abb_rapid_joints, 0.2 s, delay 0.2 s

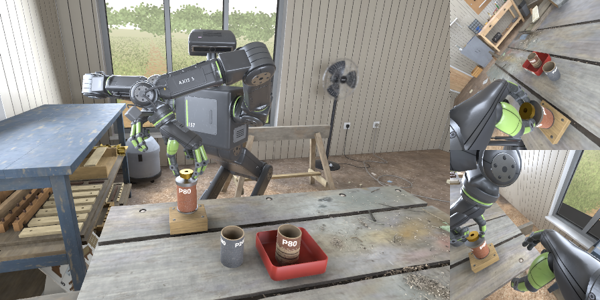R joints 105 25 -84 126 -118 81 -56, 403 55 190, 7 51 -86, 99 -14 0, 69, tips 15 4 125, 24 89 125, 7 88 125, -10 40 66, -21 39 59. L joints 128 22 -129 89 114 -108 159, 462 229 160, -1 1 -100, 36 -93 -1, 34, tips 15 -22 124, 23 -70 125, 6 -71 125, -10 -40 66, -21 -39 60. Torso joints 220. Base. Camera 943 647 441, -80 -50 -33, -53 84 2
T_ROB_R: MoveAbsJ [104.6,24.6,-84.1,126.1,-118.0,80.9,-56.1], vmax, fine, tool0;
T_ROB_R: g_MoveTo 69.0;
T_ROB_R: Set_thumb [14.8,4.5,124.5];
T_ROB_R: Set_index [24.0,88.6,125.4];
T_ROB_R: Set_middle [6.7,88.4,125.3];
T_ROB_R: Set_ring [-9.9,40.5,66.0];
T_ROB_R: Set_little [-21.0,39.3,59.4];
T_ROB_L: MoveAbsJ [127.8,22.3,-129.0,88.5,114.3,-107.6,159.3], vmax, fine, tool0;
T_ROB_L: g_MoveTo 33.8;
T_ROB_L: Set_thumb [15.1,-21.6,124.2];
T_ROB_L: Set_index [23.4,-70.4,125.4];
T_ROB_L: Set_middle [6.2,-70.5,125.4];
T_ROB_L: Set_ring [-10.1,-40.2,66.1];
T_ROB_L: Set_little [-21.5,-39.3,59.8];
Set_torso [220.2];
Set_base [0.0,0.0,0.0];

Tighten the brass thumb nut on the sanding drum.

T_ROB_R: g_MoveTo 69.3;
T_ROB_R: Set_thumb [14.9,4.6,124.6];
T_ROB_R: Set_index [23.9,89.1,125.3];
T_ROB_R: Set_middle [6.7,89.3,125.3];
T_ROB_R: Set_ring [-9.9,40.2,65.4];
T_ROB_R: Set_little [-21.3,39.3,58.7];
T_ROB_L: g_MoveTo 14.2;
T_ROB_L: Set_thumb [16.0,-38.9,120.4];
T_ROB_L: Set_index [22.7,-61.7,123.7];
T_ROB_L: Set_middle [6.2,-61.8,122.8];
T_ROB_L: Set_ring [-10.1,-40.2,63.1];
T_ROB_L: Set_little [-20.5,-39.3,56.8];
Set_base [-0.2,0.0,0.0];
